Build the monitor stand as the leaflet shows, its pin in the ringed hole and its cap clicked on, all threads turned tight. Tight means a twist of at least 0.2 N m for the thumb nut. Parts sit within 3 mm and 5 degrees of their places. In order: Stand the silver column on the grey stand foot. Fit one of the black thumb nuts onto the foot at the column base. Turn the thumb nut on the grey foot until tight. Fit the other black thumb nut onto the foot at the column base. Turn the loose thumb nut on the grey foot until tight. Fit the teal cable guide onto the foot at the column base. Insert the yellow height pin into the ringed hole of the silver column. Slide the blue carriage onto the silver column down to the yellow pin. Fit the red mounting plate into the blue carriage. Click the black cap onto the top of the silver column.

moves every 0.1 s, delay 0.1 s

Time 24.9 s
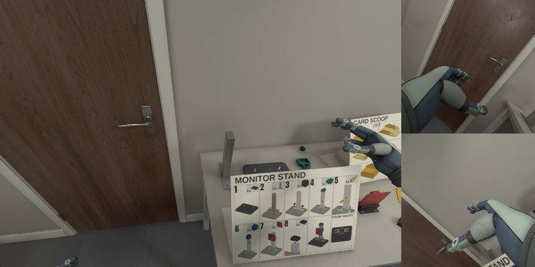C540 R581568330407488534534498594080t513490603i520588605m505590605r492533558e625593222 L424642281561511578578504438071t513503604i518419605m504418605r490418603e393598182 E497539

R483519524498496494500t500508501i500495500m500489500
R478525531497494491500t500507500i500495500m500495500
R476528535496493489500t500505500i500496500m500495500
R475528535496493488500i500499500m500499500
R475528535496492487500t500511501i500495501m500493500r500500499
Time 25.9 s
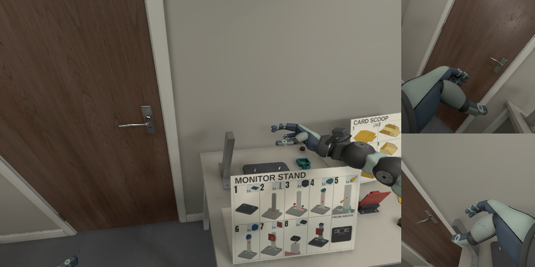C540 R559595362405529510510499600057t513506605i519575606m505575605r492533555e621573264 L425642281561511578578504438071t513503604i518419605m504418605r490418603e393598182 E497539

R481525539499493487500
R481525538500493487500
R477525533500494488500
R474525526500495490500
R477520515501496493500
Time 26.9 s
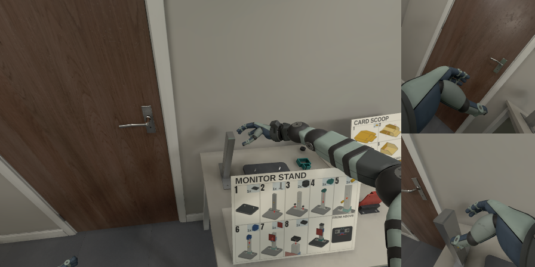C540 R540617386418557493491500600062t513502605i520576605m505577605r492534556e594573296 L425642281561511578578504438071t513503604i518419605m504418605r490418603e393598182 E497539

hold
hold
R500498499
hold
R500498498
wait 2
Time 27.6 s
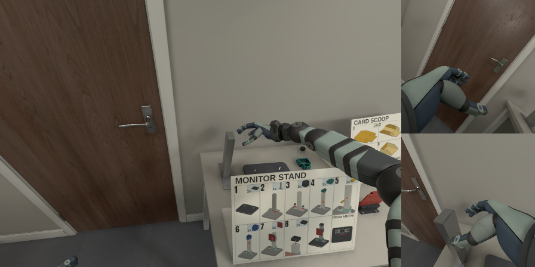C540 R540617386418557493491500600062t513502605i520576605m505577605r492534556e594572296 L425642281561511578578504438071t513503604i518419605m504418605r490418603e393598182 E497539

hold
R492504499
R483509499
R479512498
R480512498
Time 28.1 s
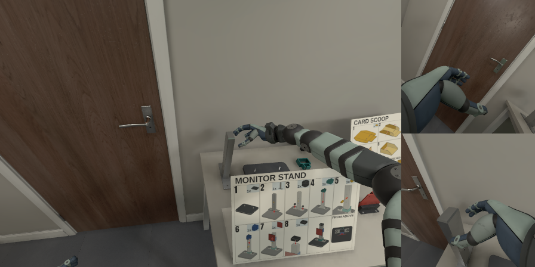C540 R535619386418557493491500600062t513502605i520576605m505577605r492534556e593573297 L425642281561511578578504438071t513503604i518419605m504418605r490418603e393598182 E497539

R483510498
R488508498
R494504498
hold
hold
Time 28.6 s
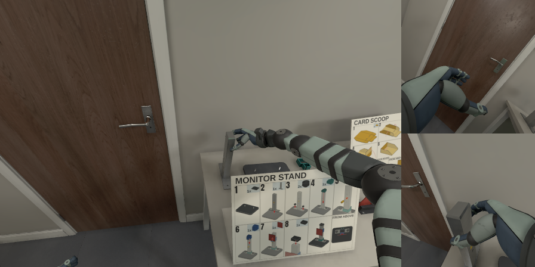C540 R529624386418557493491500600062t513502605i520576605m505577605r492534556e591575299 L425642281561511578578504438071t513503604i518419605m504418605r490418603e393598182 E497539

hold
Rt500502500i500495500m500497500
Rt500504500i500494500m500495500
Ri500494500
Rt500504500i500494500m500495500
Rt500504500i500494500m500495500
Rt500504500m500495500
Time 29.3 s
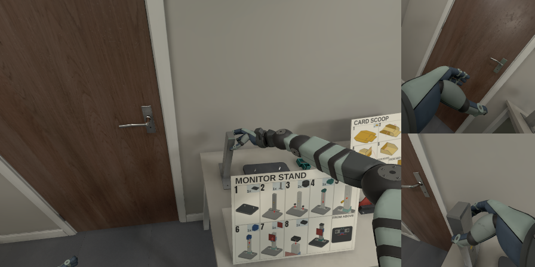C540 R529624386418557493491500600051t513506605i520569605m505571605r492534556e591575299 L425642281561511578578504438071t513503604i518419605m504418605r490418603e393598182 E497539

Rt500504500i500495500m500495500
Rt500504500i500495500m500495500
Rt500504500m500495500
Rt500499500i500501500m500495500
Rt500504500i500498500m500498500
Rt501517498i500492499m500493498r500500498
Rt502528494i499486498m500488496
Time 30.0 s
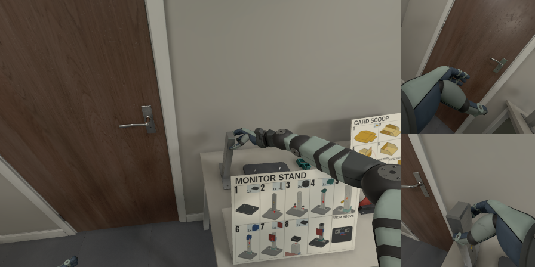C540 R529624386418557493491500600041t513510605i520564605m505564606r492534556e591575299 L425642281561511578578504438071t513503604i518419605m504418605r490418603e393598182 E497539

Rt502530492i499485497m500486495r500500497
R500494499t502531491i498483496m499484495
R500486499501501500500r500500498
R502477499501504500500r500500498e508489493
R507473498500510500500r500500498
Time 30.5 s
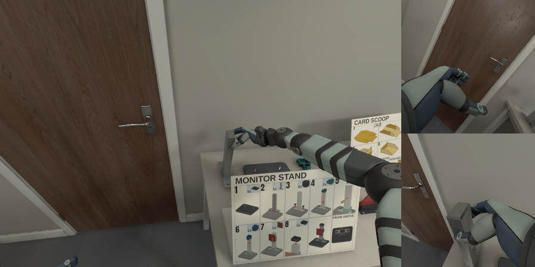C540 R528621385418558494493500600038t511513605i519563605m504563605r492534552e591574298 L425642281561511578578504438071t513503604i518419605m504418605r490418603e393598181 E497539

R514473498500514500500
R520477498501517500500t505530492r500500498
R523483499501518500500
R524488499500518500500
R525490499500518500500r500501498
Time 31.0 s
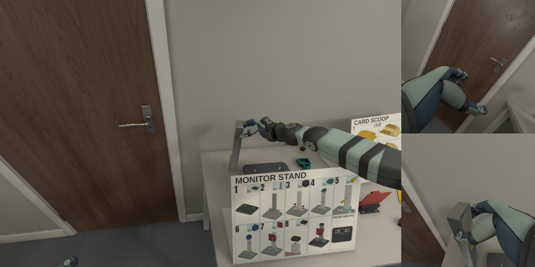C540 R538610386420558517521499598038t512512605i519563605m504563605r492534550e599566291 L425642281561511578578504438071t513503604i518419605m504418605r490418603e393598182 E497539

R524492499500518500500
R522493498500519500500
R520494498500519500500
R519495499500518500500t504531491r500501499
R519496499500519500500
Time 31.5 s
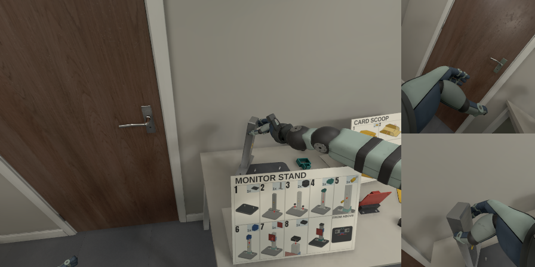C540 R550607387431558543553500585038t512512605i519563605m504563605r492535548e604563286 L425642281561511578578504438071t513503604i518419605m504418605r490418603e393598182 E497539

R519495499500519500500
R518495499500518500500e497498503
R519496499500518500500
R520497499500519500500
R520497499500519500500
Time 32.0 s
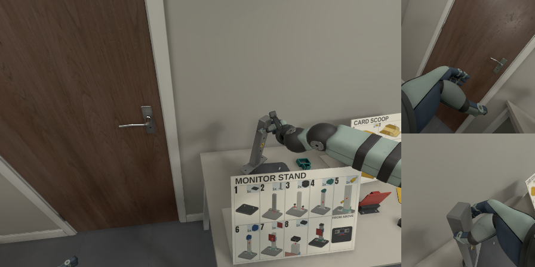C540 R561606388449557564579500562038t512512605i519563605m504563605r492536547e603561286 L425643281561511578578504438071t513503604i518419605m504418605r490418603e393598182 E497539

R521497499500518500500
R522499500500518499500
R524501500500519499500
R522505500500519500500
R519509499500518500500
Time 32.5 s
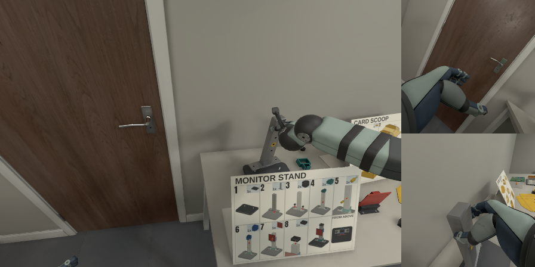C540 R574606389474557578595500532038t512512605i519563605m504563605r492536547e597560291 L425643281561511578578504438071t513503604i518419605m504418605r490418603e393598182 E497539

R513513499500515500500
R507514499500511500500
R502510498500507500500
hold
R500499498
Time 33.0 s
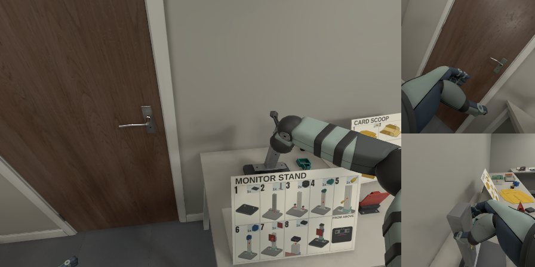C540 R579613390491557581599500511038t512512605i519563605m504563605r492536547e589563297 L425643281561511578578504438071t513503604i518419605m504418605r490418603e393598181 E497539

hold
hold
hold
R499499499
R498499499500501500500
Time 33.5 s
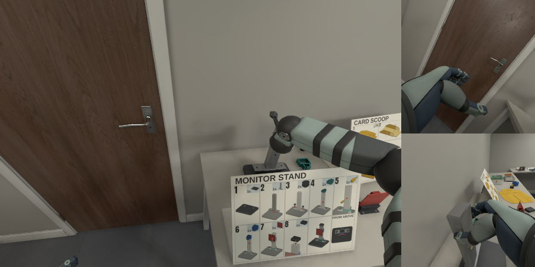C540 R579613390491558581599500511038t512512605i519563605m504563605r492536547e589563297 L425643281561511578578504438071t513503604i518419605m504418605r490418603e393598181 E497539

R498501499
R499502498
R500503498501500500500
R501503498
R500503498
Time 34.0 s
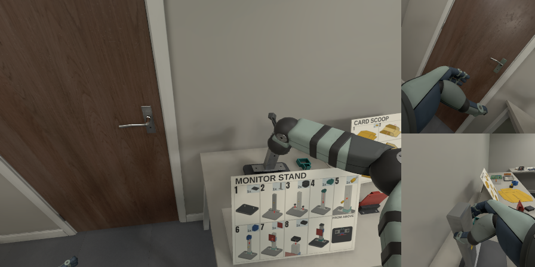C540 R579615390492557582599500510038t512512605i519563605m504563605r492536547e588564298 L425643281561511578578504438071t513503604i518419605m504418605r490418603e393598181 E497539

R500502498
R499501499
hold
R500498498
hold
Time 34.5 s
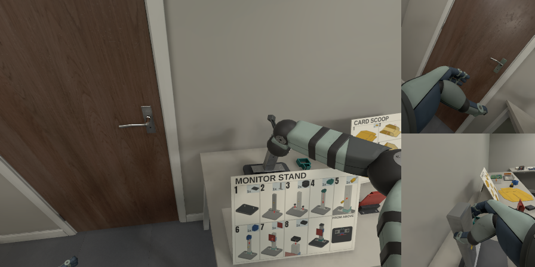C540 R579617390492557582599500510038t512512605i519563605m504563605r492536547e588565298 L425643281561511578578504438071t513503604i518419605m504418605r490418603e393598181 E497539

R500498498
R500501499
R500505499
R500506498
R500504498
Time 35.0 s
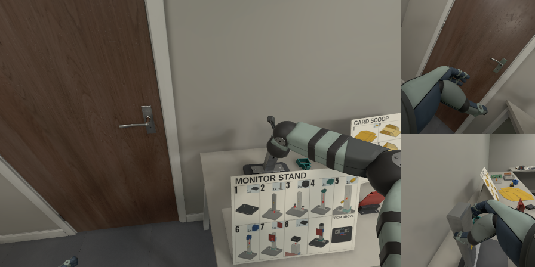C540 R579619390492557582599500510038t512512605i519563605m504563605r492536547e588566299 L425643281561511578578504438071t513503604i518419605m504418605r490418603e393598181 E497539

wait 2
R500499499t503524495i499487497m501488496
Rt501508499i500496499m500496499
Rt500499500i500501500m499500500
Rm499501500
Ri500501500m500501500
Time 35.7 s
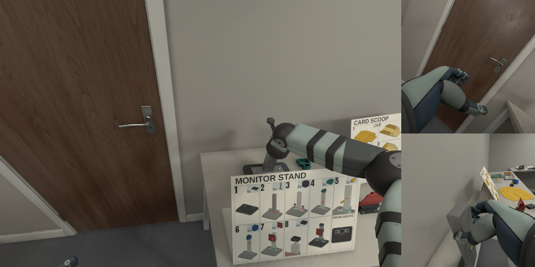C540 R579619390492557582599500510040t512511605i519564605m504564606r492536547e588567299 L425643281561511578578504438071t513503604i518419605m504418605r490418603e393598182 E497539

Rt500499500i500501500m500501500
Rt500498500i500503500m500503500
Rt500494500i500507500m500507500r500499502
Ri500508500m501508500r500499504
Rt501497500i500505500m501505500r500499504
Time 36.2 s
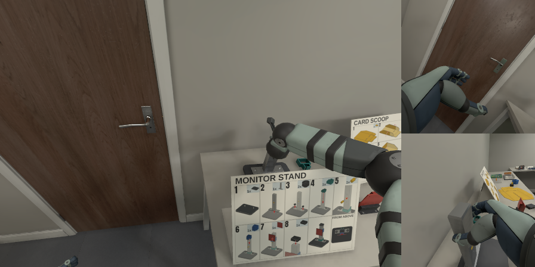C540 R579619390492557582599500510050t512507605i519569606m504569606r492535548e588566299 L425643281561511578578504438071t513503604i518419605m504418605r490418603e393598182 E497539

R500499497r500499505
R501495491t500501500r500499504
R502489485t500501500r500499504
R503486481
R504486479
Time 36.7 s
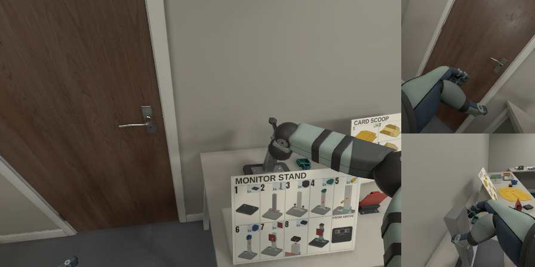C540 R579617386492557582599500510054t513506605i519573605m505573606r492534555e590565298 L425643281561511578578504438071t513503604i518419605m504418605r490418603e393598182 E497539

R512490482496499499500e517496487
R522495487492497499500
R532499495488496498500
R537501500485496498500
R533499497484497498500
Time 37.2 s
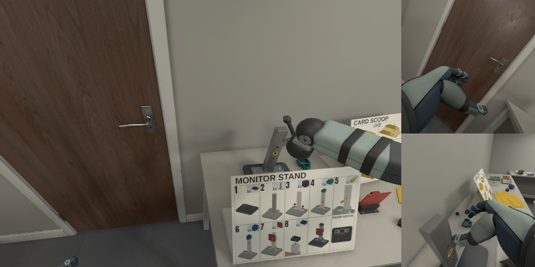C540 R590614380490568573599499514054t513506605i519573605m505573606r492534555e599562291 L425643281561511578578504438071t513503604i518419605m504418605r490418603e393599182 E497539

R526496491486498498500
R518493487489499498500
R511493487493499498500
R506496491496500499500
hold
